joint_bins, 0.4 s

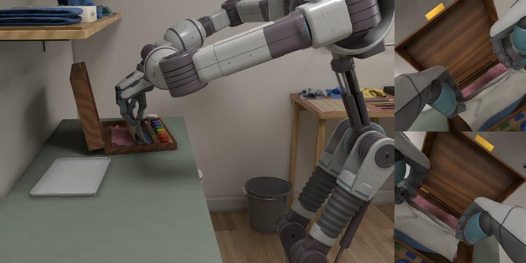R joints 104 77 -108 100 67 -32 26, 684 -489 101, 0 1 -100, 98 17 0, 0, tips 22 52 153, 30 70 153, 6 61 155. L joints 90 -4 -92 84 33 -90 95, 658 -305 101, 0 0 -100, -100 -9 0, 0, tips 21 -43 154, 28 -60 154, 6 -58 153. Torso joints 498. Base. Camera 591 1367 553, -10 -95 -29, -99 11 0

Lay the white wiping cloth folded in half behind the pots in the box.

123 117 129 115 130 133 127 0 128 128 128 128 128 128 128 128 128 125 127 128 115 125 138 122 0 128 128 128 128 128 128 128 128 128 128 128 128 128
